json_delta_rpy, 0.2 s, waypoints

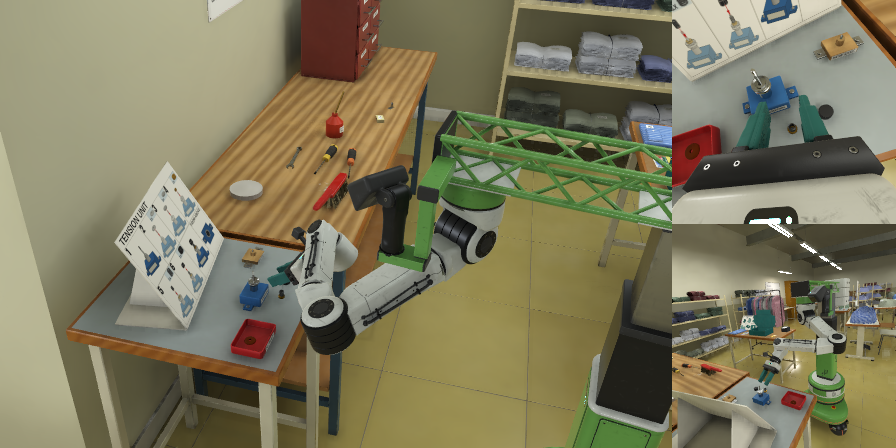R 814 -30 74, 80 -4 -60, -5 -100 0, 41. Base. Camera 154 1249 1171, 30 -78 -54, -93 -38 3

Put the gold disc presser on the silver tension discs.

{"arm": {"position": {"x": -6.4, "y": -4.0, "z": -22.8}, "rotation": {"roll": 0.1, "pitch": 0.0, "yaw": -1.0}}, "base": {"forward": 0.1, "left": 0.0, "turn_left": 0.0}}
